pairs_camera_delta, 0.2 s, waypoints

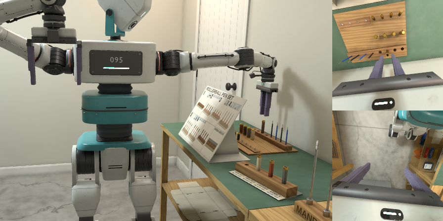R -351 -95 1042, -3 98 21, 98 -1 20, 128. L 510 14 1688, -3 98 21, -27 -21 94, 29. Base. Camera 486, 3 -98 -21

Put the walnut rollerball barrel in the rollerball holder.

R: position x=+0 y=+0 z=+0 | L: position x=+0 y=+0 z=+0 rotation rx=+0.1 ry=-0.6 rz=-0.3 | base forward=+0 left=+0 turn_left=+0.0
